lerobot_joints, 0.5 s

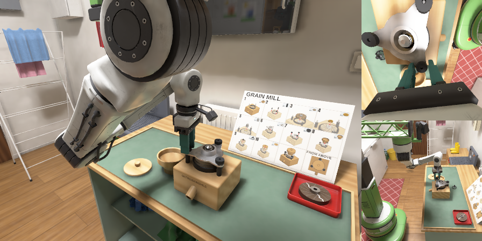R joints -98 47 85 125 -54 -115 -119, 632 156 170, 0 0 -100, -98 -21 0, 35. Torso joints 428. Camera 149 -194 516, 73 57 -38, 61 -79 -3
{"j1.pos": -98.3, "j2.pos": 47.2, "j3.pos": 85.2, "j4.pos": 125.5, "j5.pos": -54.4, "j6.pos": -115.2, "j7.pos": -118.6, "grip.pos": 37, "t1.pos": 427.8}

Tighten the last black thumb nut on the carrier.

{"j1.pos": -98.1, "j2.pos": 48.8, "j3.pos": 86.1, "j4.pos": 125.2, "j5.pos": -55.5, "j6.pos": -113.9, "j7.pos": -127.5, "grip.pos": 19, "t1.pos": 427.0}
